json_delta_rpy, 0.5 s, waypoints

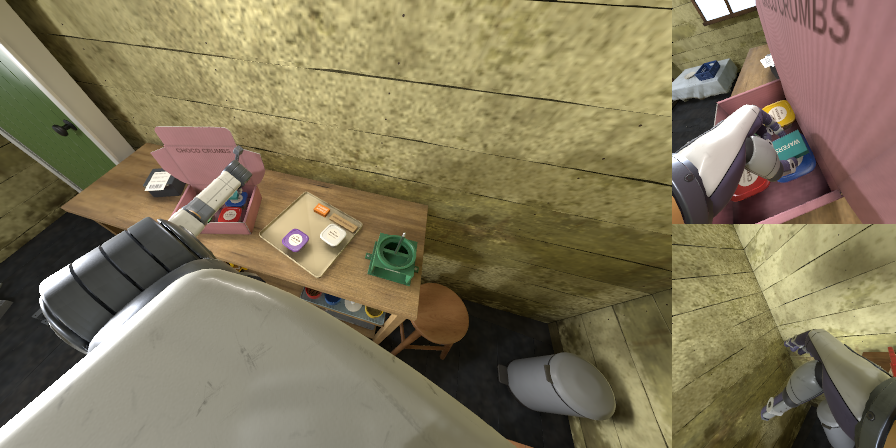R 328 -483 397, 87 32 -37, 44 -83 33, 96, tips 15 -12 123, 21 106 124, 4 106 125, -13 107 122, -28 104 102. L 381 748 90, 32 22 -92, 56 -83 0, 21, tips 15 -22 124, 15 -72 125, 6 -45 63, -10 -42 56, -22 -42 51. Base. Head 36 54. Camera 110 42 753, 47 34 -81, 58 -81 0

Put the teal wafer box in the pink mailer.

{"right": {"position": {"x": -0.4, "y": -0.2, "z": 0.0}}, "left": {"position": {"x": 1.6, "y": 2.7, "z": -19.3}, "rotation": {"roll": 0.2, "pitch": 0.1, "yaw": 0.0}, "grip": 0.06, "thumb": {"thumb_x": 0.8, "thumb_y": -9.3, "thumb_z": -1.6}, "index": {"index_x": 1.1, "index_y": 9.2, "index_z": -1.6}, "middle": {"middle_x": 0.0, "middle_y": 0.7, "middle_z": -0.2}, "ring": {"ring_x": -0.2, "ring_y": -0.2, "ring_z": -0.3}, "little": {"little_x": 0.6, "little_y": 0.6, "little_z": 0.1}}, "base": {"forward": 0.1, "left": -0.1, "turn_left": 0.0}}
